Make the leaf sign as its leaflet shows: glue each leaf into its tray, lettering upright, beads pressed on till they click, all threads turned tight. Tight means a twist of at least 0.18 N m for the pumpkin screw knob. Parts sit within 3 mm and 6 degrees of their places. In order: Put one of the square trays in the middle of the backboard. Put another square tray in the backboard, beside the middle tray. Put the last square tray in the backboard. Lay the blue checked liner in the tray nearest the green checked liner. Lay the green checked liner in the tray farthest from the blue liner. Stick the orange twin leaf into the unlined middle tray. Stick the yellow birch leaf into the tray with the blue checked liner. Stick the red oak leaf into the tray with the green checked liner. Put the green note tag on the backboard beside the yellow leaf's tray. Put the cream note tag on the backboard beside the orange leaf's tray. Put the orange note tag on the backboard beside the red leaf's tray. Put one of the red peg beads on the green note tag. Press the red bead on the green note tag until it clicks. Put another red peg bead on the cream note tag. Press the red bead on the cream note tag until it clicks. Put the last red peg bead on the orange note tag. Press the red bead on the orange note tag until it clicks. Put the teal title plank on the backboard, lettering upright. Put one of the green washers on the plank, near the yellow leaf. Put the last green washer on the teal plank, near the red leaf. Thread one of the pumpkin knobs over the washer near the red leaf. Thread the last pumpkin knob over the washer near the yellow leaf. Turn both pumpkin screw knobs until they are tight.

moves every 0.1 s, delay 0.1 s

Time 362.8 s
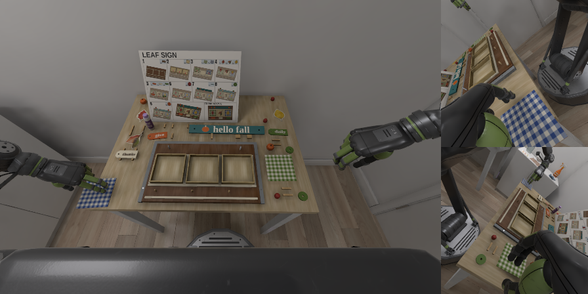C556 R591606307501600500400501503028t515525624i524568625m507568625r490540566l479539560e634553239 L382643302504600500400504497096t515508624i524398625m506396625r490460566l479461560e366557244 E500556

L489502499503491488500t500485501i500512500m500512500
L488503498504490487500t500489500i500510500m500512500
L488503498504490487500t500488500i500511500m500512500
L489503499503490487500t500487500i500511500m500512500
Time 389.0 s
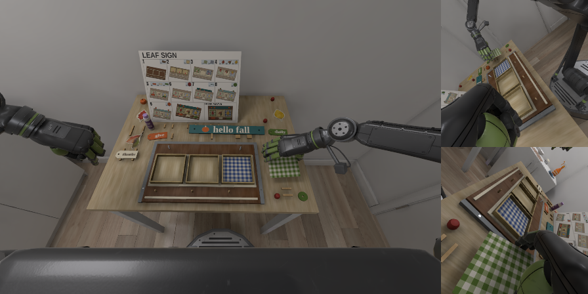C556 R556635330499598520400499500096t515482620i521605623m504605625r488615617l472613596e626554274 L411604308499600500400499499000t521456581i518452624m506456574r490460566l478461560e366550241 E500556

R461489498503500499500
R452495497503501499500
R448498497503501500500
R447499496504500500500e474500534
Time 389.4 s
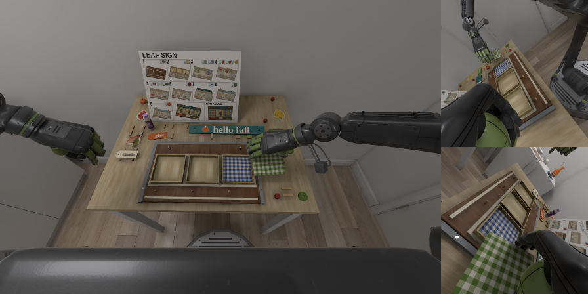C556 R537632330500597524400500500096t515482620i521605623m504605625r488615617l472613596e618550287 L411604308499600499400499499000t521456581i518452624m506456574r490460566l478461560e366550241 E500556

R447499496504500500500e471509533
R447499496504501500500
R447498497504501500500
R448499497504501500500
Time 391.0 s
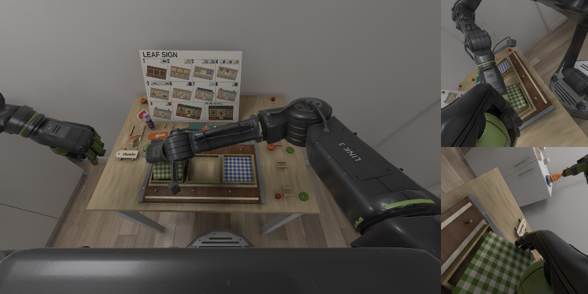C556 R452635327505590543400503503096t515482620i521605623m504605625r488615617l472613596e548574314 L412604308500600500400500499000t521456581i518452624m506456574r490460566l478461560e367550241 E500556

hold
hold
hold
R502500501495501502500e504507498
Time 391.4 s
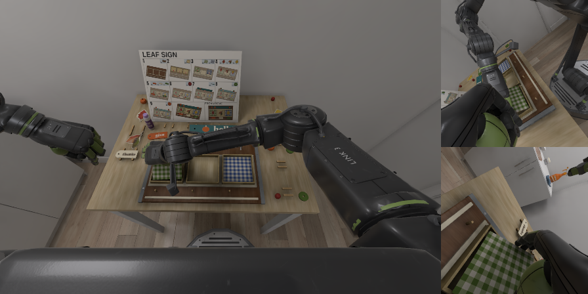C556 R451635327504590543400503503096t515482620i521605623m504605625r488615617l472613596e547575313 L412604308500600500400500499000t521456581i518452624m506456574r490460566l478461560e367550241 E500556

R503501503490502504500e508514496
R503502503489502504500
R503502502491501503500
R501502500495501502500
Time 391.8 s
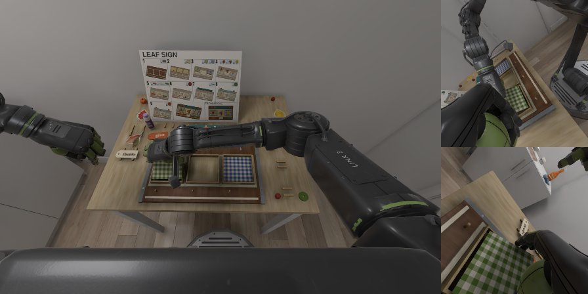C556 R451637328500596529400499505096t515482620i521605623m504605625r488615617l472613596e550579312 L412604308500600500400500499000t521456581i518452624m506456574r490460566l478461560e367550241 E500556

R499503499
R498504499500499502500
R500504499500498504500
R502506499
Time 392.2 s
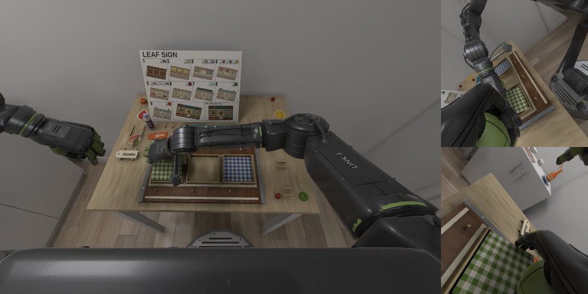C556 R451639328497596528400495505096t515482620i521605623m504605625r488615617l472613596e552581312 L412604308500600500400500499000t521456581i518452624m506456574r490460566l478461560e367550241 E500556

R502507498500499502500
R502505497
R501502497
hold
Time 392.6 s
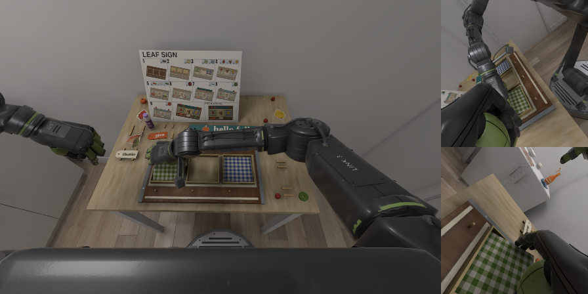C556 R451642327495596528400494504096t515482620i521605623m504605625r488615617l472613596e552583311 L412604308500600500400500499000t521456581i518452624m506456574r490460566l478461560e367550241 E500556

R501500498
hold
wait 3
Rt500501501i500499501m500501500
Rt499500500i500499500m500499500
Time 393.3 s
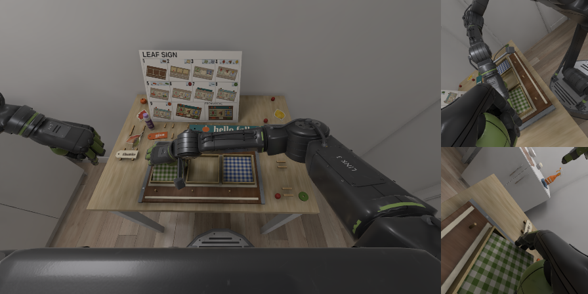C556 R451642327495596528400494504096t515482620i521605623m504605625r488615617l472613596e552584311 L412604308500600500400500499000t521456581i518452624m506456574r490460566l478461560e367550241 E500556

Rt500498499i500502499m500502500r500502498l500502498
Rt500495497i500505497m500504499r500505497l500504496
Rt500493495i500513492m500513492r500511492l499506494
Rt502487490i500518488m500520486r500513489l498510491
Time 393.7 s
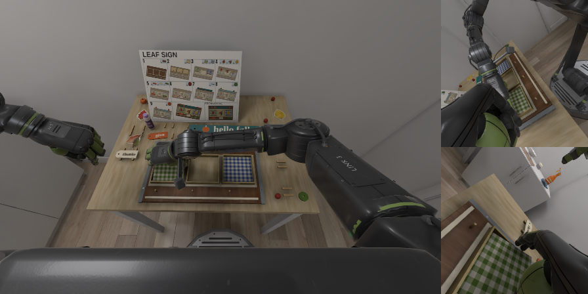C556 R451642327495596528400494504096t515478618i521609621m504609624r488619614l472613595e552584311 L412604308500600500400500499000t521456581i518452624m506456574r490460566l478461560e367550241 E500556

Rt500487489i500516489l498508492
Rt499493493i500511492m500511492r500505495
Rt499497496i500506496m500506495l499504495
Rt500499498i500503498l499504495
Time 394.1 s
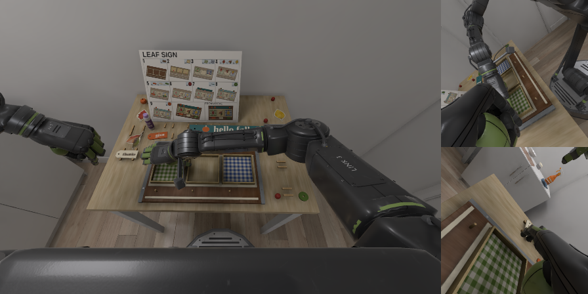C556 R451642327495596528400494504096t515465608i521628609m504628610r488630604l470621588e552584311 L412604308500600500400500499000t521456581i518452624m506456574r490460566l478461560e367550241 E500556

hold
hold
hold
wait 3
R501495499
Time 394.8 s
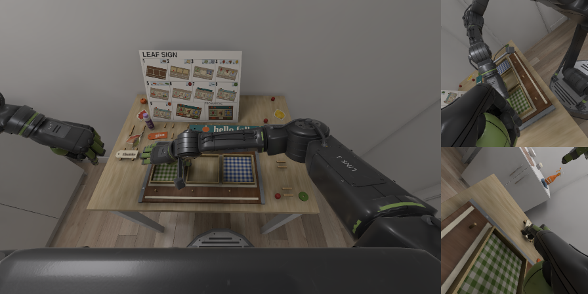C556 R451642327495596528400494504096t515464606i521630607m504631608r488631604l470624585e552584311 L412604308500600500400500499000t521456581i518452624m506456574r490460566l478461560e367550241 E500556

R501489499
R501483499
R501477499
R501477499
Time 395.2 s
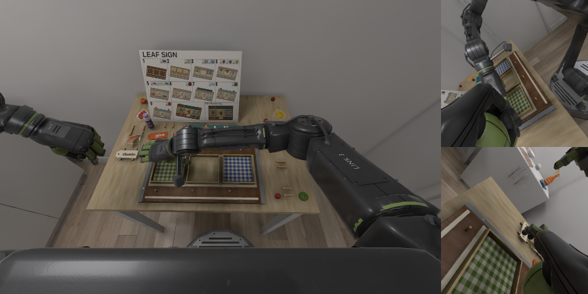C556 R451635327495596528400494504096t515464606i521630607m504631608r488631604l470624585e553580312 L412604308500600500400500499000t521456581i518452624m506456574r490460566l478461560e367550241 E500556

R501481499
R501488499
hold
hold
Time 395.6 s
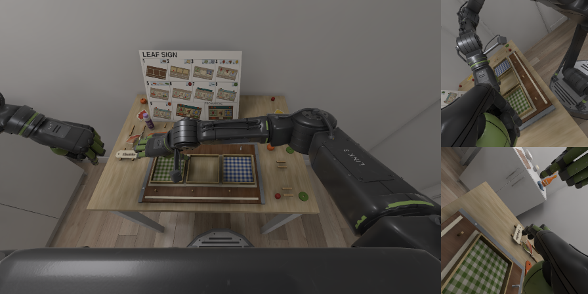C556 R451630327495596528400494504096t515464606i521630607m504631608r488631604l470624585e553578313 L412604308500600500400500499000t521456581i518452624m506456574r490460566l478461560e367550241 E500556

hold
Lt500500502i499497502
Lt499502517i498483504
Lt496519538i497463504
Lt495542539i498453499
R501498499 Lt496551522i500462495l501500500
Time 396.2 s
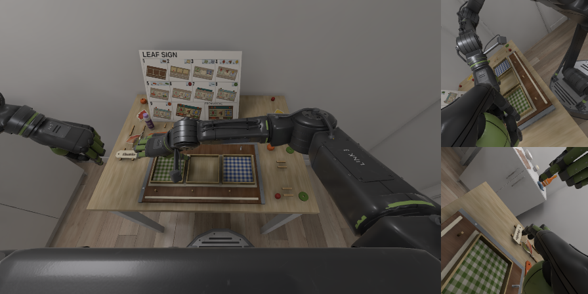C556 R451630327495596528400494504096t515464606i521630607m504631608r488631604l470624585e553578313 L412604308500600500400500499010t519465611i515424629m506456574r490460566l478461560e367550241 E500556

Lt498535505
Lt499517499
Lt499507499
hold
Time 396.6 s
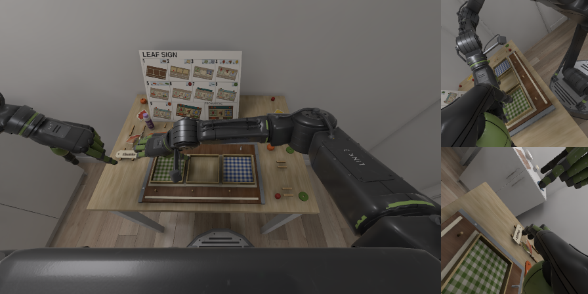C556 R451630327495596528400494504096t515464606i521630607m504631608r488631604l470624585e553578313 L412604308500600500400500499069t515511623i515399625m506456574r490460566l478461560e367550241 E500556

hold
R511497498 L502505508500502500500t500489501i500510500
R523495496499500500500 L504511518501504499500i500511500
R535493496498500500500 L506518528502505499500t500487501
R544492494498500500500 L507523535502506499500t500495500i500501500m500500499e510538536
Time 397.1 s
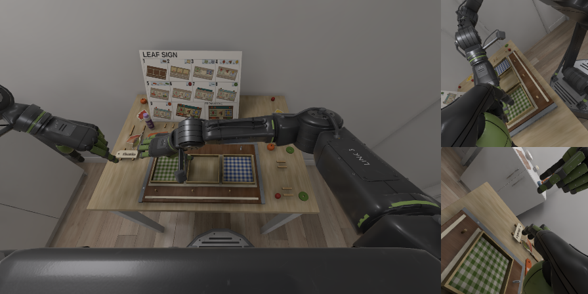C556 R458629326495596527400494504096t515464606i521630607m504631608r488631604l470624585e562577313 L413608314501600500400501503054t515502624i515410626m506456574r490460566l478461560e368560249 E500556

R549491493497500499500 L509526540502507499500t500496500i500501500m500500499
R550490492497499499500 L508526541503507499500i500504500
R550490491497499499500e546486490 L508527540503507499500t500493500i500509500m500500498r500500498l500499498
R551490491497500499500e546485486 L507528540503508499500t500499500i500499500m500500501r501500500l501500500
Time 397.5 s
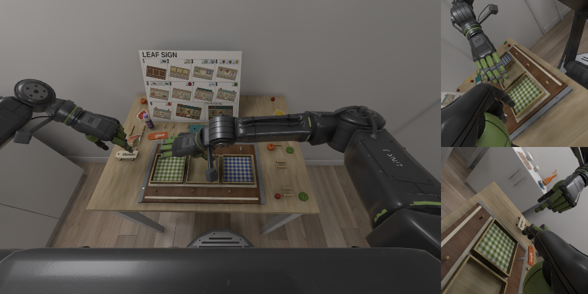C556 R478625323495597523400494503096t515464606i521630607m504631608r488631604l470624585e583573309 L415620331504600503401503514047t515496624i515413625m506456574r490460566l478461560e376576267 E500556

R551491492496500499500e546485482 L507528541504508499500r500500501
R551490493496499499500e544483479 L508527542504507499500r500500501l500500501
R551490492497499499500e543482475 L507526541503507500500
R551491492497500499500 L506525537503507500500
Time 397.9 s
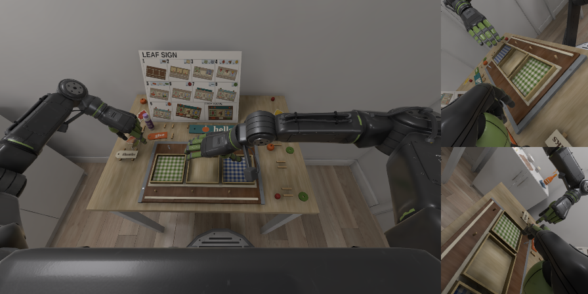C556 R500621319496598519400495503096t515464606i521630607m504631608r488631604l470624585e603566300 L418633350507600506403505525047t515495624i515411626m506456574r490460566l479461560e391583286 E500556

R552491492497500499500 L505522525
R552490492496499499500 L503518512502502500500
R551490492496499499500 L500509503
R550490492497500499500
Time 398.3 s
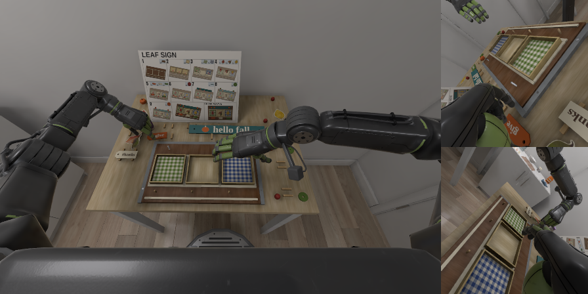C556 R523617316497599514400496503096t515464606i521630607m504631608r488631604l470624585e620560282 L420642359508599508405505531047t515496624i515411626m506456575r490460566l478461560e401584295 E500556

R550490492497500499500 L499500499
R551490493497499499500
R551491494497499499500
R551491493496500499500
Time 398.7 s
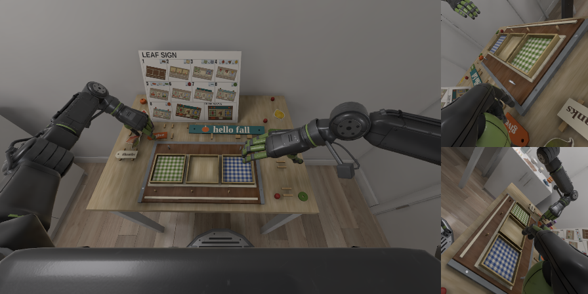C556 R545613313497599510400497502096t515464606i521630607m504631608r488631604l470624585e630556263 L420643360508599508405505531047t515496624i515411626m506456575r490460566l478461560e401584295 E500556

R551491493496500499500
R551491493497499499500
R551491493497499498500
R550491493497500498500
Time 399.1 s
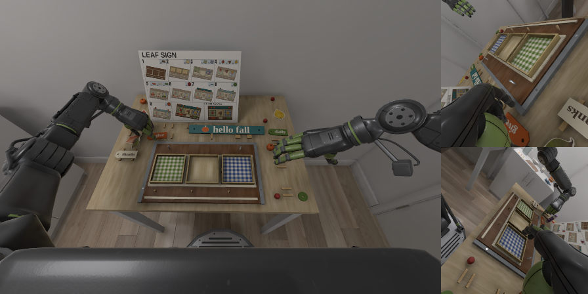C556 R567610309498600506400498502096t515464606i521630607m504631608r488631604l470624585e634553247 L420643360508599508405505531047t515496624i515411626m506456575r490460566l478461560e401584295 E500556

R548491493497500499500
R543491494497499499500
R532494495497499499500
R520496497498500499500
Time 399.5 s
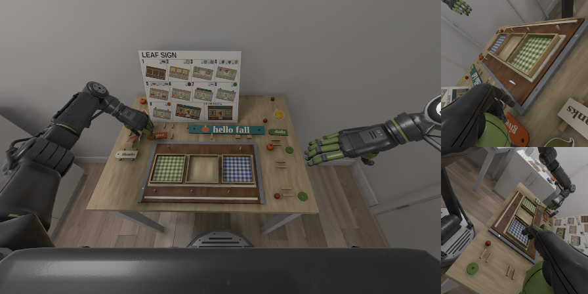C556 R587606307499600502400499501096t515464606i521630607m504631608r488631604l470624585e634551239 L419643360508599508405505531047t515496624i515411626m506456575r490460566l478461560e401584295 E500556

R510497498
hold
R500499499
hold
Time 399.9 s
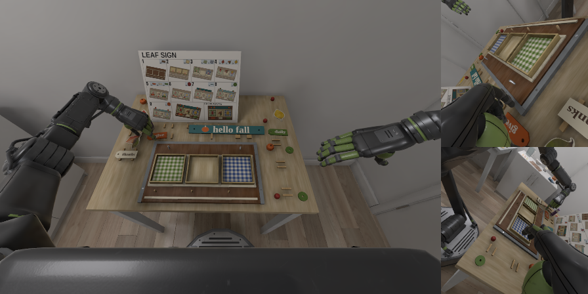C556 R591605306500600501400500501096t515464606i521630607m504631608r488631604l470624585e634551238 L420643360508599508405505531047t515496624i515411626m506456575r490460566l478461560e401584295 E500556

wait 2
R499499499 L499499499
R498500499 L498499499
hold
R499499499
hold
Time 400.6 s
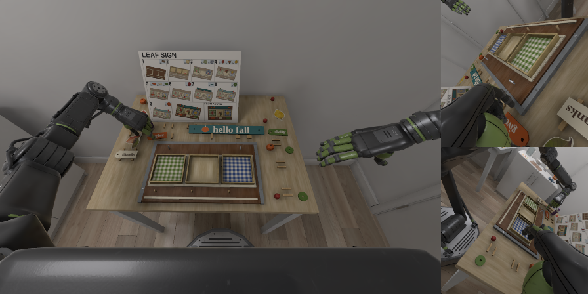C556 R590606306500600500400500501096t515464606i521630607m504631608r488631604l470624585e634551238 L419643360508599508405505531047t515496624i515411626m506456575r490460566l478461560e401583295 E500556

hold
B500504500
B499516500
B498530500
B498538500
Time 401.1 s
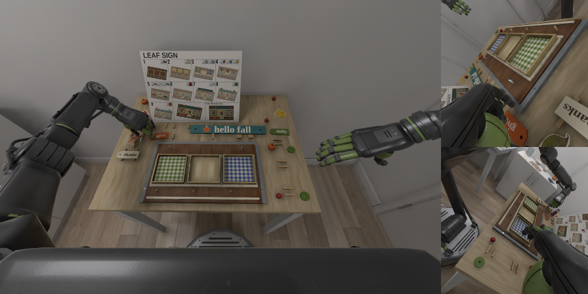C556 R589606306499600500400499501096t515464606i521630607m504631608r488631604l470624585e631551238 L417642360507599508405504531047t515496624i515411626m506456575r490460566l478461560e398583295 E500556

B498536500
L499499500 B498527500
hold
hold
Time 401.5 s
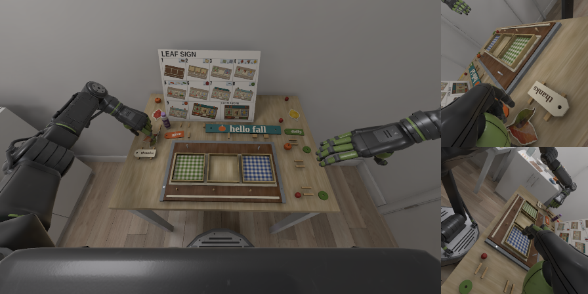C556 R592605306501600501400501501096t515464606i521630607m504631608r488631604l470624585e638551238 L421643360509599508405506531047t515496624i515411626m506456575r490460566l478461560e405583296 E500556

hold
hold
hold
hold
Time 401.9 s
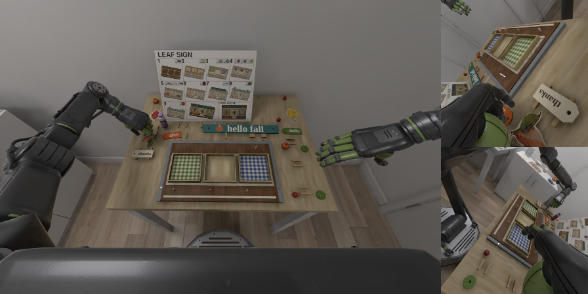C556 R590606306499600500400499501096t515464606i521630607m504631608r488631604l470624585e633551238 L419642360507599508405504531047t515496624i515411626m506456575r490460566l478461560e399583295 E500556

hold
hold
hold
hold
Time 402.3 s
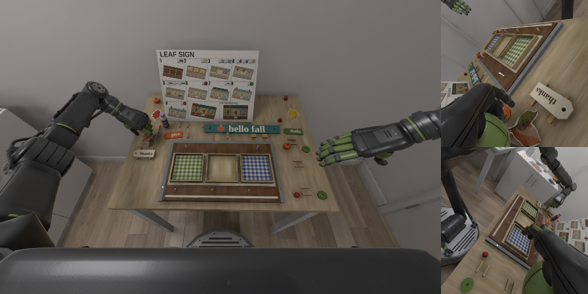C556 R590606306500600501400500501096t515464606i521630607m504631608r488631604l470624585e634551238 L419643360508599508405505531047t515496624i515411626m506456575r490460566l478461560e401583295 E500556

L500506497
L498513496499500501500
L498515497
L500512498
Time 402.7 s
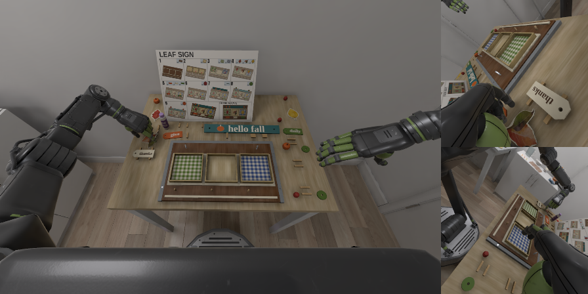C556 R590606306500600501400500501096t515464606i521630607m504631608r488631604l470624585e634551238 L419647359507600507405504531047t515496624i515411626m506456575r490460566l478461560e402585296 E500556

L500509498
L500505499
L500502499
hold
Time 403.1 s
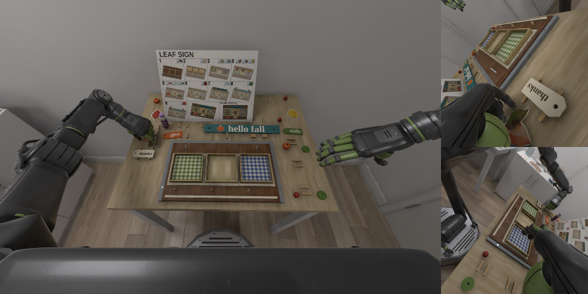C556 R590606306500600501400500501096t515464606i521630607m504631608r488631604l470624585e634551238 L419650359507600507405504531047t515496624i515411626m506456575r490460566l478461560e404586297 E500556

hold
L499500499
L499501499
hold
Lt500501500
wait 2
L501497499
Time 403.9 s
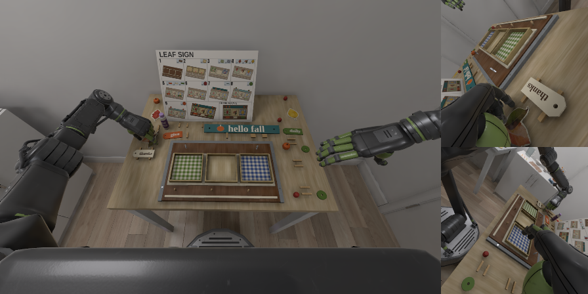C556 R590606306500600501400500501096t515464606i521630607m504631608r488631604l470624585e634551238 L419651359506600507405504531047t515495624i515411626m506456575r490460566l478461560e404586297 E500556

L502493499
hold
L500497499
hold
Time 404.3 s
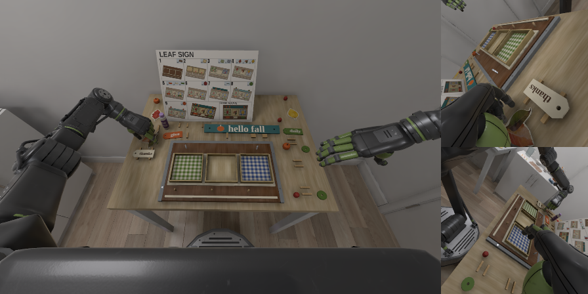C556 R590606306500600501400500501096t515464606i521630607m504631608r488631604l470624585e634551238 L419649359506600507405504531048t515496624i515411626m506456575r490460566l478461560e403585296 E500556

hold
Lt500495500i500505500
hold
Li500504500
Lt500496500i500505500
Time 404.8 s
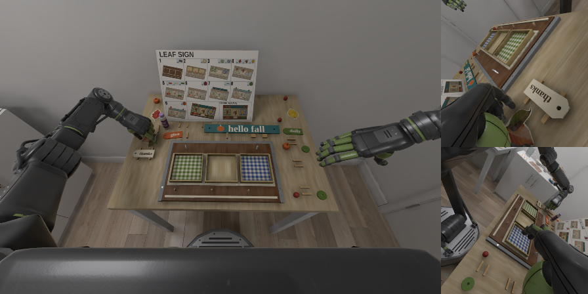C556 R590606306500600501400500501096t515464606i521630607m504631608r488631604l470624585e634551238 L420649359507600507405504531041t515492624i515415626m506456575r490460566l478461560e403585296 E500556

Lt500496500
Lt500496500i500505500
Lt500496500i500505500
Lt500497500i500505500
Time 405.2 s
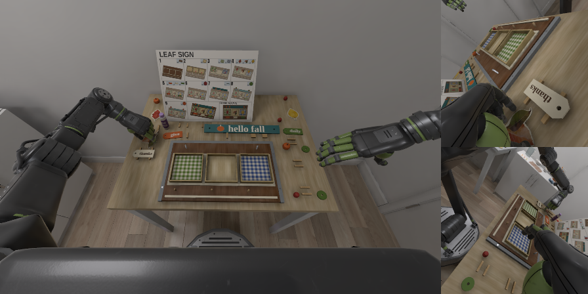C556 R590606306500600501400500501096t515464606i521630607m504631608r488631604l470624585e634551238 L420649359507600507405504531033t515487624i515421626m506456575r490460566l478461560e403585296 E500556

Lt500496500i500505500
Lt500496500i500505500
Lt500496500i500505500
Lt500496500i499505500
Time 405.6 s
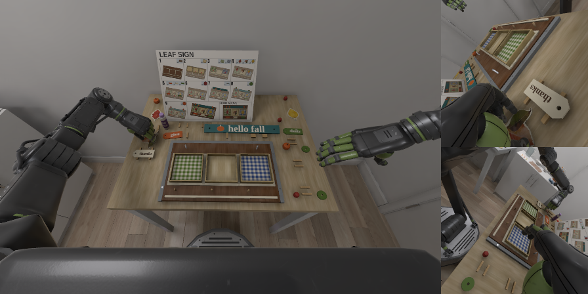C556 R590606306500600501400500501096t515464606i521630607m504631608r488631604l470624585e634551238 L420649359507600507405504531026t515483624i516428626m506456575r490460566l478461560e403585296 E500556

Lt500496500i499505500
Lt500496500i500506500
Lt500495500i500506500
Lt500495500i501506500
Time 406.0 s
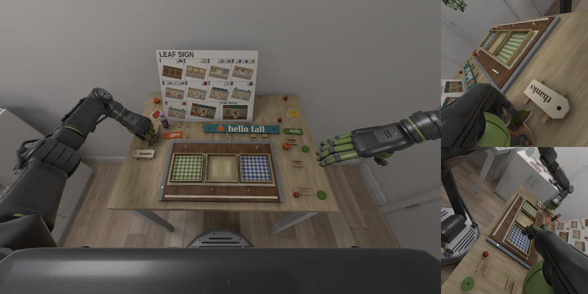C556 R590606306500600501400500501096t515464606i521630607m504631608r488631604l470624585e634551238 L420649359507600507405504531018t515478624i515434626m506456574r490460566l478461560e403585296 E500556

Lt500495500i501506500
Lt500495500i501506500
Lt500495500i500506500
Lt500495500i500506500
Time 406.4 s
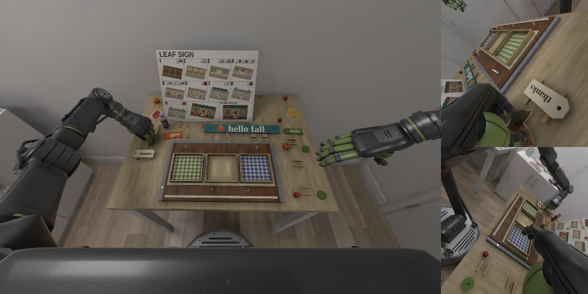C556 R590606306500600501400500501096t515464606i521630607m504631608r488631604l470624585e634551238 L420649359507600507405504531008t515472625i516442626m506456575r490460566l478461560e403585296 E500556

Lt499495500i500506500
Lt500495500i501506499
Lt500495500
Lt500494500
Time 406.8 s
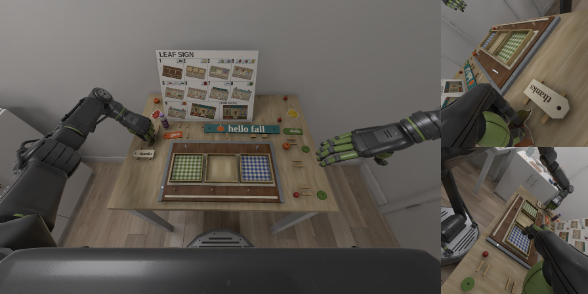C556 R590606306500600501400500501096t515464606i521630607m504631608r488631604l470624585e634551238 L420649359507600507405504531000t515465625i517449625m506456575r490460566l478461560e403585296 E500556

Lt500494500
Lt500494500
Lt500498499
Lt501493497i501506498m500500498r500500498l501500499
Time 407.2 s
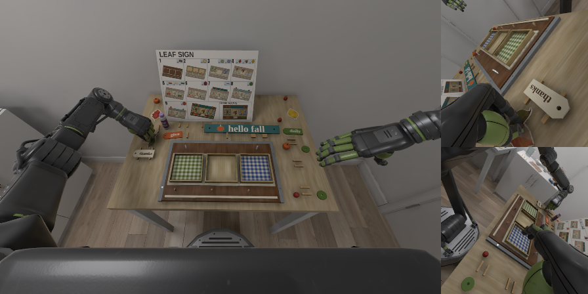C556 R590606306500600501400500501096t515464606i521630607m504631608r488631604l470624585e634551238 L420649359507600507405504531000t515461625i517448625m506456575r490460566l478461560e403585296 E500556

Lt500495498i500505499m500500497r500500497l501500497
Lm500500497r500500497
Lm500500497r500500497l500500498
L500497499t500499500i500501500r500500499
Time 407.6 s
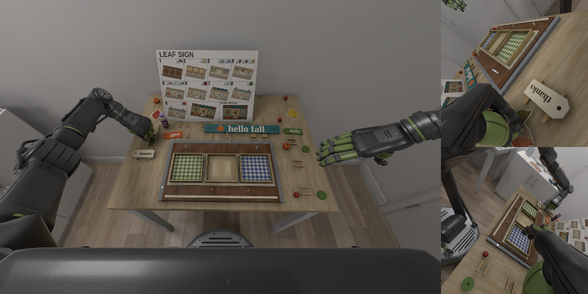C556 R590606306500600501400500501096t515464606i521630607m504631608r488631604l470624585e634551238 L420649359507600507405504531000t515460624i517449626m506456571r490460563l479461557e403585296 E500556

L500494499t500514501i499485502m500500501r500500501l500500501
L499491499t500530501i498468501m500500503r500500502l500500502
L499489499t501533500i499466500m500500504r500500502
L499488499t500522499i499475497r500500502l500500502
